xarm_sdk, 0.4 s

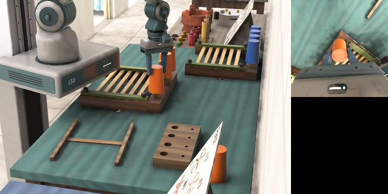R 331 217 930, 0 0 -100, -52 -86 0, 47. Base. Camera 1192 -1211 1542, -49 78 -40, 84 54 0
arm.set_servo_cartesian([330.7, 217.2, 929.8, 179.8, 0.1, -31.1])
arm.set_gripper_position(366)
base.move(0.0, 0.0, 0.0)

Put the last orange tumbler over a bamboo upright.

arm.set_servo_cartesian([330.8, 217.4, 934.8, 179.9, 0.1, -31.1])
arm.set_gripper_position(482)
